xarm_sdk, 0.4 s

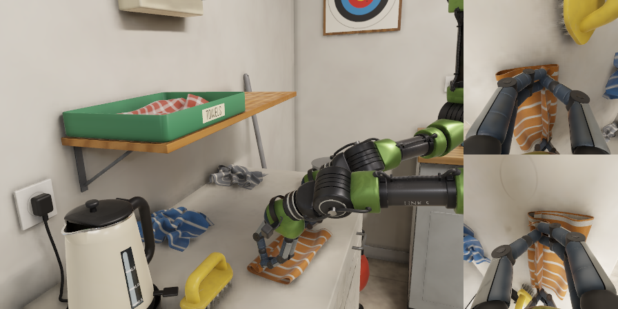R 422 9 37, 36 -1 -93, -93 1 -36, 0, tips 0 -8 144, 12 3 146, -12 3 146. L 442 221 37, 36 -1 -93, 90 -25 35, 0, tips 0 7 144, 12 1 144, -12 -1 145. Base. Camera 164 905 482, 44 -86 -26, -89 -44 -5
right.set_servo_cartesian([421.7, 8.9, 36.6, -159.1, -0.1, -90.6])
right.set_gripper_position(0)
right.move_thumb(0.0, -7.5, 144.4)
right.move_index(11.5, 3.4, 146.1)
right.move_middle(-11.5, 2.6, 146.0)
left.set_servo_cartesian([442.3, 220.7, 37.5, 159.4, -4.7, 76.5])
left.set_gripper_position(0)
left.move_thumb(0.0, 6.9, 144.3)
left.move_index(11.5, 0.5, 144.2)
left.move_middle(-11.5, -1.3, 144.8)
base.move(0.0, 0.0, 0.0)

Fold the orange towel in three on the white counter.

right.set_servo_cartesian([421.5, 8.0, 35.8, -159.9, -0.3, -90.6])
right.set_gripper_position(3)
right.move_thumb(0.0, 19.5, 127.8)
right.move_index(11.5, -18.3, 133.8)
right.move_middle(-11.5, -17.7, 134.2)
left.set_servo_cartesian([439.6, 222.0, 37.3, 160.7, -4.6, 76.7])
left.move_thumb(0.0, -19.1, 127.6)
left.move_index(11.5, 17.8, 134.0)
left.move_middle(-11.5, 16.8, 134.6)
base.move(-0.2, 0.0, 0.0)
